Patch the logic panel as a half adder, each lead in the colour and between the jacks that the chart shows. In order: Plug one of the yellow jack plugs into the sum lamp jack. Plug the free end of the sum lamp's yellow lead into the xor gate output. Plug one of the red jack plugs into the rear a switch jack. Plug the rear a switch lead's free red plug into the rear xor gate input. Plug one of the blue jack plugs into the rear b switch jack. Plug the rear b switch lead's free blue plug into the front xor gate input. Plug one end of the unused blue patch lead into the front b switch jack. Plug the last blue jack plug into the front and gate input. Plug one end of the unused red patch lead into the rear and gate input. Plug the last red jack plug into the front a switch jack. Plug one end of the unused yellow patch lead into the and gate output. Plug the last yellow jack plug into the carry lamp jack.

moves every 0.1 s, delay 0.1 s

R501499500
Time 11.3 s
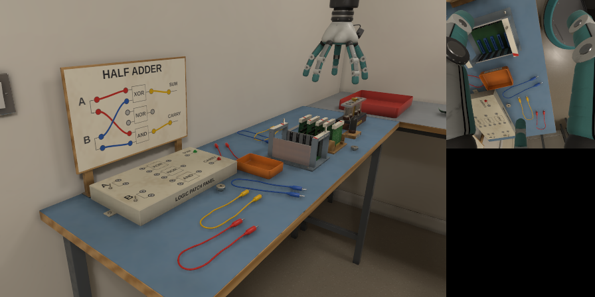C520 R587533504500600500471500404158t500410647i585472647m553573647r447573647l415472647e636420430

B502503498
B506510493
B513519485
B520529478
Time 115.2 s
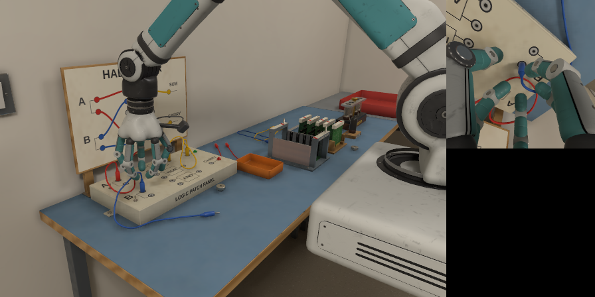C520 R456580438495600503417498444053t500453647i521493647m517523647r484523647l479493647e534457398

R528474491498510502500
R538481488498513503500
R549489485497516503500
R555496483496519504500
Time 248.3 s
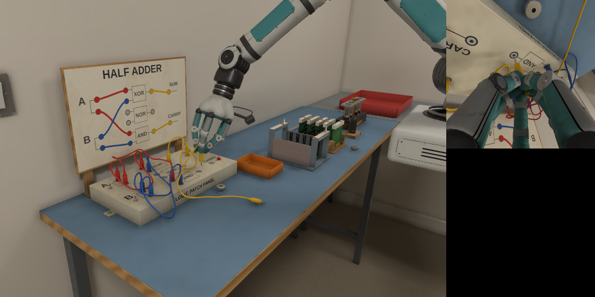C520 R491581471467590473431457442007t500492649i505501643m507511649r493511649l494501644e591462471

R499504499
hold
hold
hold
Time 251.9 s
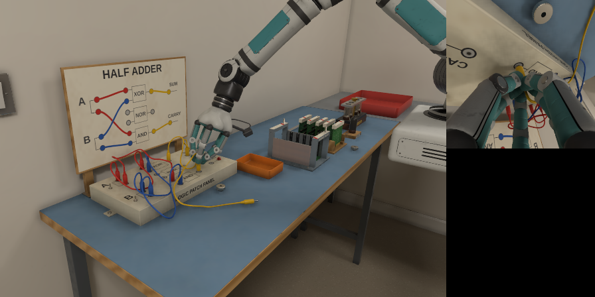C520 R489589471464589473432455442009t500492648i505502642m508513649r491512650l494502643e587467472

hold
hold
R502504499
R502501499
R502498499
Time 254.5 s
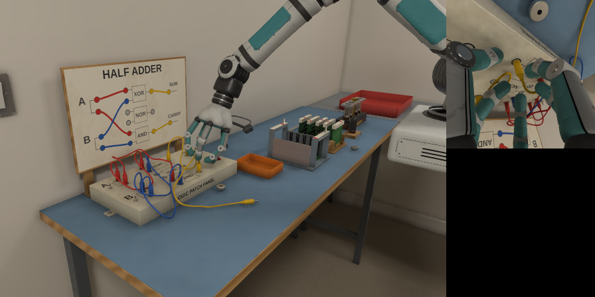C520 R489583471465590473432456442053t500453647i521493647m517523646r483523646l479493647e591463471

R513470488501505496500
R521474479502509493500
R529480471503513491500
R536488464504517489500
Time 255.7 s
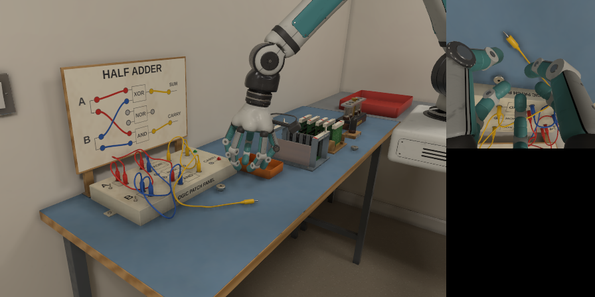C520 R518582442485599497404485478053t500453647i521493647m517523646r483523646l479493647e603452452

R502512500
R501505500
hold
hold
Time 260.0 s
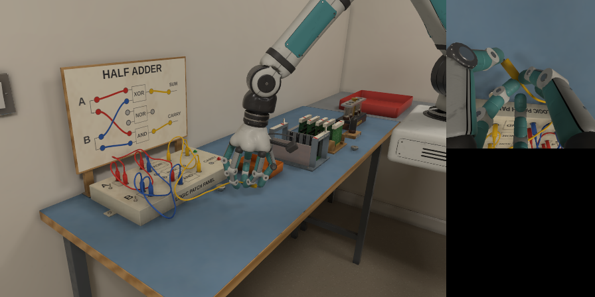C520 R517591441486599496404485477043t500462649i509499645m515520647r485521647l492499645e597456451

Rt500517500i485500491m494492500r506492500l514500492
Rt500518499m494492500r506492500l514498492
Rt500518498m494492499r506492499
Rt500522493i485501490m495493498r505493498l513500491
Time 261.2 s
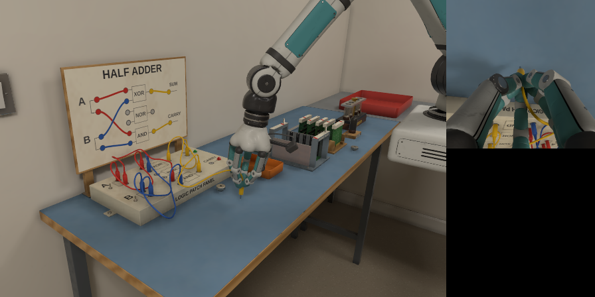C520 R517591441486599496404485477005t500494647i508501644m507513649r493511648l492500644e597456451

hold
hold
hold
Rt500507495m501497497r501498498
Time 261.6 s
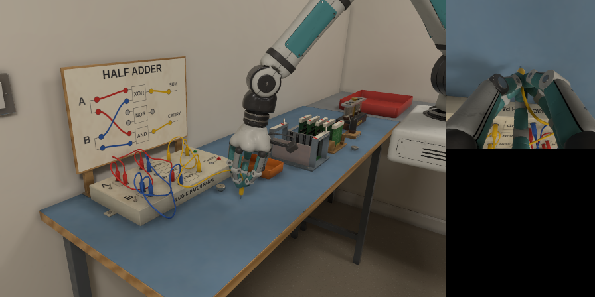C520 R517591441486599496404485477005t500494647i508501644m507512649r493510648l492500644e597456451

Rt500506494m499496498r502496497
Rr502494495
Rt500509491m499495498r503491494
Rt500514487r504490493l513502492
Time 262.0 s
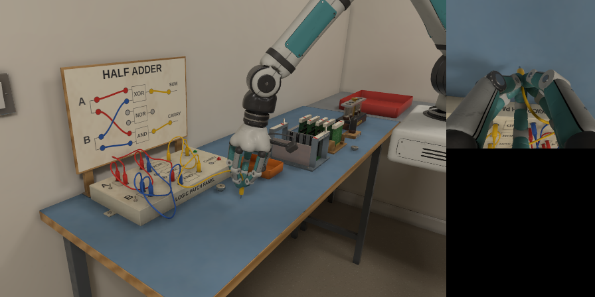C520 R517591441486599496404485477005t500494645i508501644m507513649r493510647l492500644e597456451

Rt500517484r505489493l513503491
Rt500517486r506488493
Rt500505498r502498500
Rt500504500m499495498r503497500
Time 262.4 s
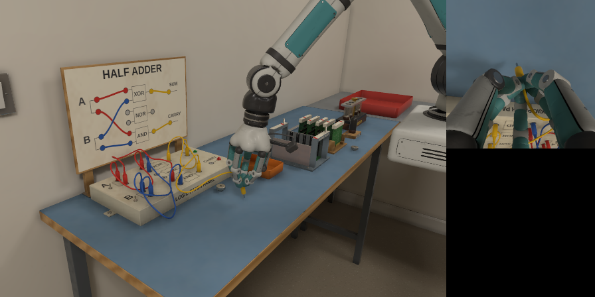C520 R517591441486599496404485477003t500498641i508501644m507512648r493510647l492501644e597456451

Rm498491496r504495500
Rt500504499m497488494r505492498
Rm495486492r506489495
Rm494484491r507487492
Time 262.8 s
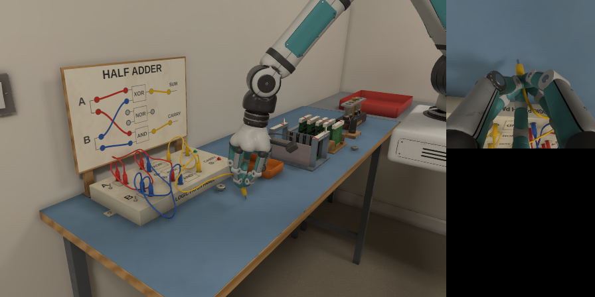C520 R517591441486599496404485477003t500497644i508500644m508510648r493510650l490501645e597456451

R501497500
R501492500t500504497m498499499r500498497
R501487501
R499481506500499502500t500505497
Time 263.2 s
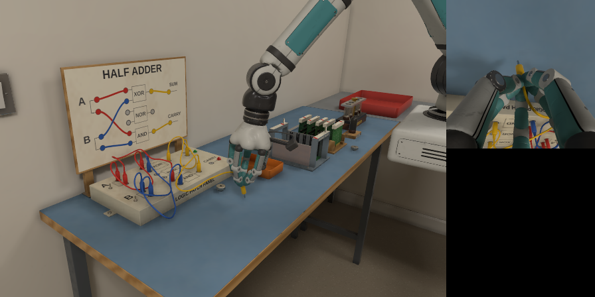C520 R517588441486599496404485477005t500496644i510501645m508511648r493512649l490501645e599455452

R496477513500499503500m497496498
R492477523500499504500m498496498r501495498
R488480532501500506500m498496498
R484487543501499509500
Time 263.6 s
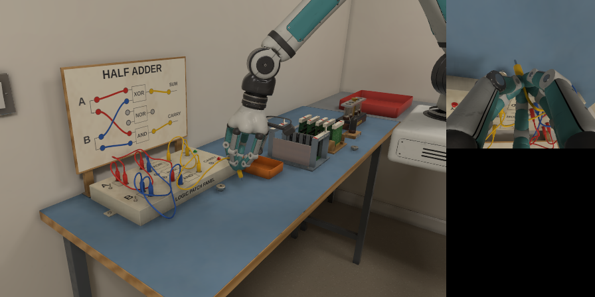C520 R513580450480598497405479476006t500497643i510501645m507513649r493513649l490502645e603451456

R480493550501499510500
R479498554501499511500
R479500553501499511500
R483500547501499510500
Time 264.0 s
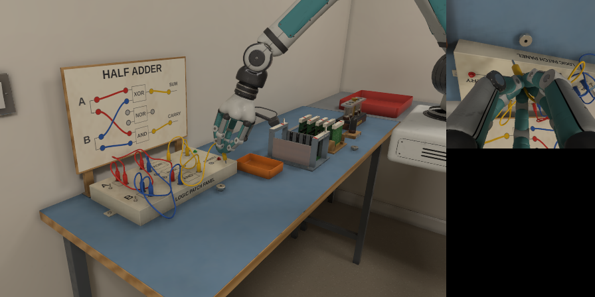C520 R503578472465594497410466474006t500497643i510501645m507513649r493513649l490502645e602453464

R486499538501499508500
R491499526501500506500
R495500516501500504500
R498499507
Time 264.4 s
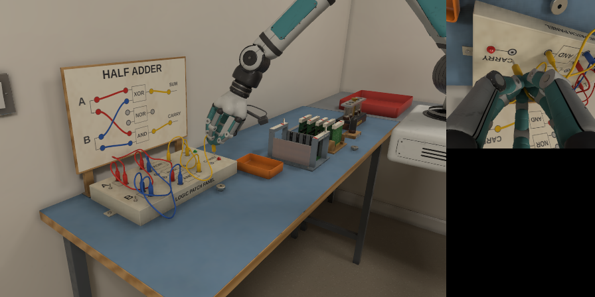C520 R498579484457590497413458473006t500497643i510501645m507513649r493513649l490502645e600455469

hold
hold
hold
R505502501495499502500
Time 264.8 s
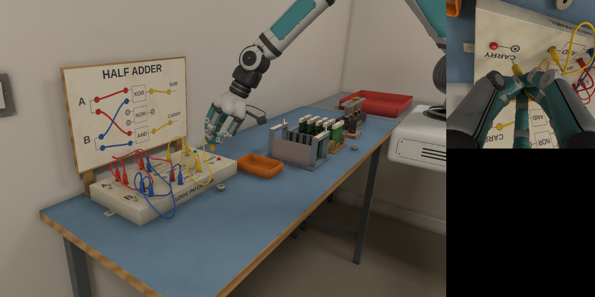C520 R498578485457590498414458472006t500497643i510501645m507513649r493513649l490502645e600455469

R508506501491498504500
R509509502489498506500
R508509502489498507500
R504508502492498506500
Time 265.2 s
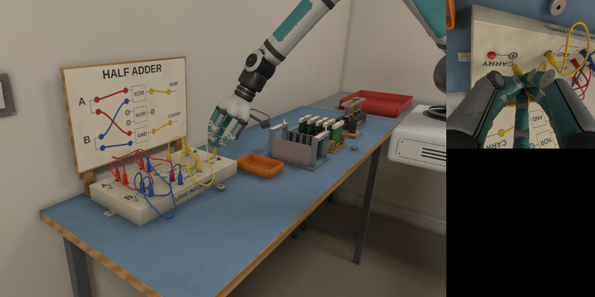C520 R501582485451585483418448477006t500497643i510501645m507513649r493513649l490502645e600456474

R499505501496499503500
R498502500
hold
hold
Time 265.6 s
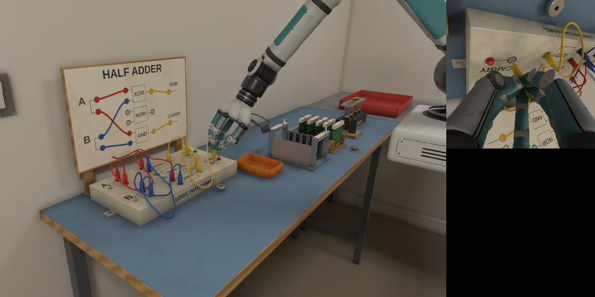C520 R500584485449583480419445478006t500497643i510501645m507513649r493513649l490502645e599457475

hold
R500500500
R498500500
R498501500
R498502501
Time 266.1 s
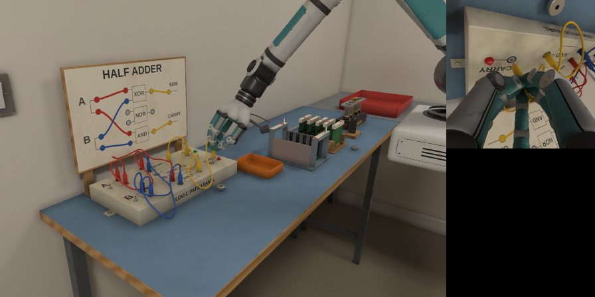C520 R499584485449583480419445478006t500497643i510501645m507513649r493513649l490502645e598458475

R498502501
R497501501
R499502500
R501503500499500501500
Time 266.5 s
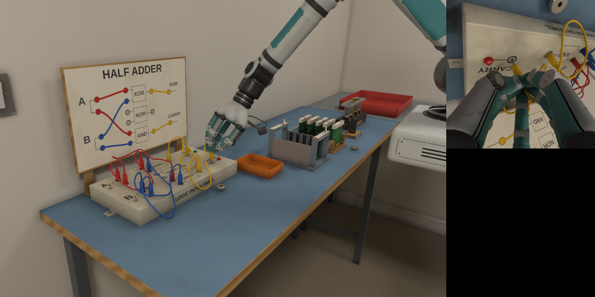C520 R497585485449583480419445478006t500497643i510501645m507513649r493513649l490502645e596459476

R503504500
R503503501499500501500
hold
R501501500
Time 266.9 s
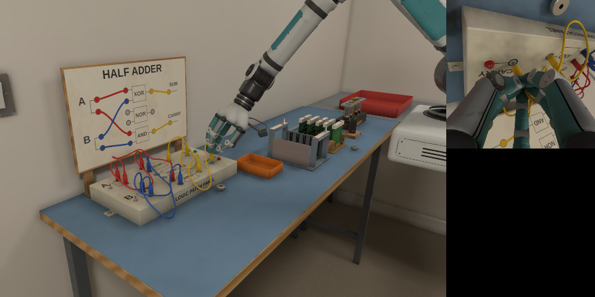C520 R498587485448583479420444479006t500497643i510501645m508513649r493513649l490502645e596460477

hold
Rm497493497
Rm496490495
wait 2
R502502500
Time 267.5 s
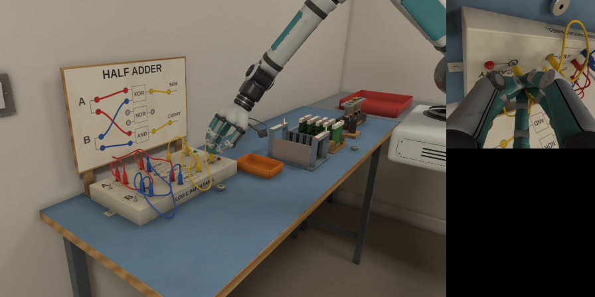C520 R498587485448583479420444479006t500497643i509501645m508513649r493513649l490502645e596460477

R503504501
R502507501
R501510500
R502510499
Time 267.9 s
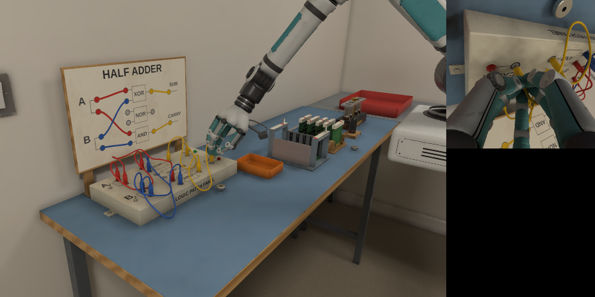C520 R498589486447582479420444479006t500497643i509502645m508513649r493514649l490502644e595461477

R502511499r502491496
R502510500r502490496
hold
hold
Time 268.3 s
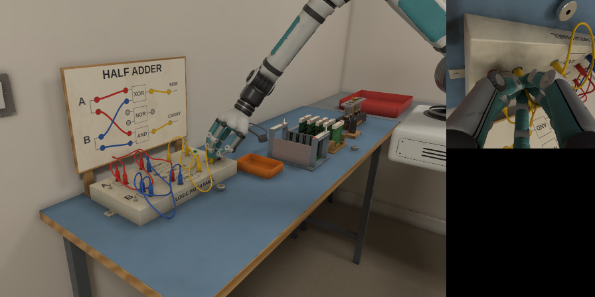C520 R498590486447582479420443479006t500498643i510502645m508514649r493514649l490503644e594462477

R502503500
R502500500
R502498500
R502496500
R502496500
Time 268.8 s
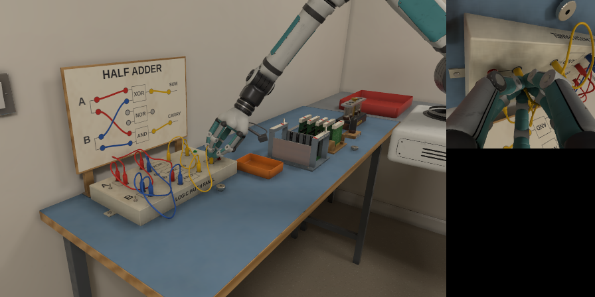C520 R498590486448582479420444479006t500497643i510502645m508513649r493514649l490502644e594461477

hold
R502497500
hold
Rt500489503i504494501m505505500r495507501l496494501
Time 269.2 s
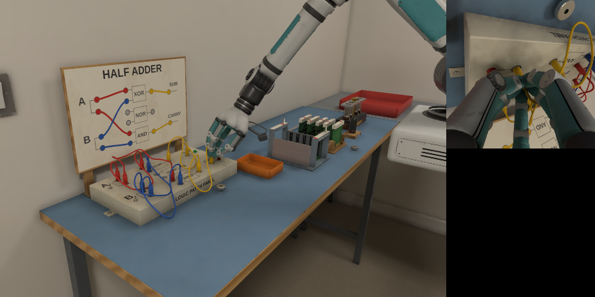C520 R498589485448583479420444479006t500497643i509501645m508513649r492513649l490502644e595461477

Rt500486499i508493501m507507500r494508500l491492501
Rt500486499i509493501m506508500r494508500l491493501
Rt500482501i508496501m506508499r494507499l492496501
Rt500478503i506498501m504506498
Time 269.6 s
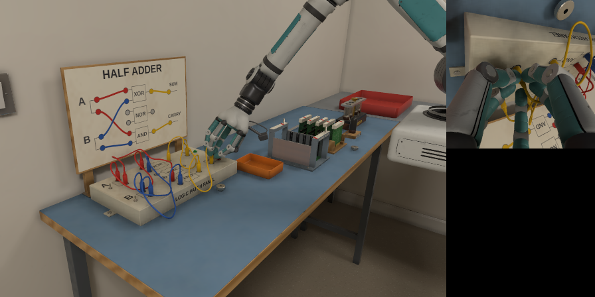C520 R498589486448583479420444479026t500483643i517495646m513519649r487520649l483495645e595461477

Rr497503498
hold
Rm501501500
hold
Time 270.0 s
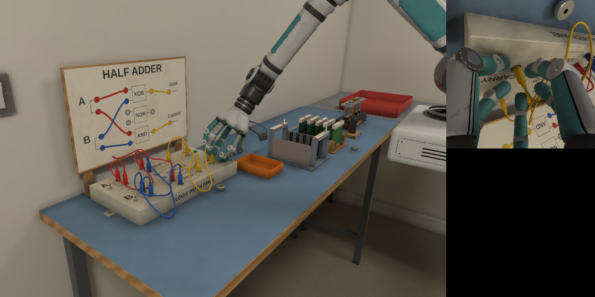C520 R498589486448583479420444479046t500464646i521493646m517523647r484523647l479493646e595461477

hold
R501496500t500502500i512496500m504505500r496505499l488496500
R501491500t500498500i515495500m506508500r494508499l485495500
R501482499501499497500t500495500i517494500m507510500r492510500l483494500
R501476499503499493500t500491500i515495500m507511500r492510500l485495500
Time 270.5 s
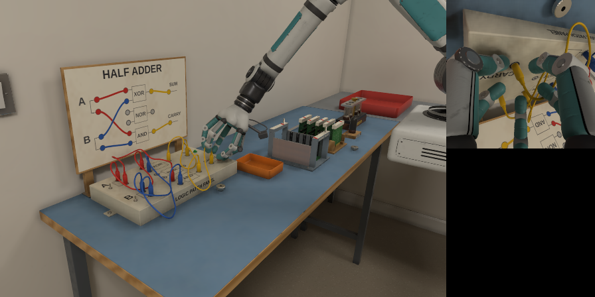C520 R498586485449584479419445478057t500462646i533489646m521529647r479530646l467489646e596459476

R500474500504500490500t500489500i513496500m507511500r493510500l487496500
R500477499504500489500t500488500i512496500m507510500r493510500l488496500
R500478500505500488500t500488500i512496500m508510500r493510500l488496500
R501477500506500486500t500489500i512496500m508510500r493510500l488496500
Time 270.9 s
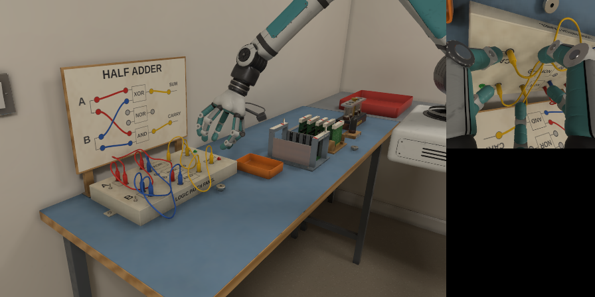C520 R498576485463592484412460475085t500448646i548484647m529541647r470541646l452485646e599456473

R506469498508500480500t500489500i512496500m508510500r493510500l488496500
R512462496510500476500t500489500i511496500m507510500r493510500l488496500
R521460494509501478500t500488500i511496500m507510500r493510500l489496500
R530463490507501484500t500488500i511496500m507510500r493510500l489496500
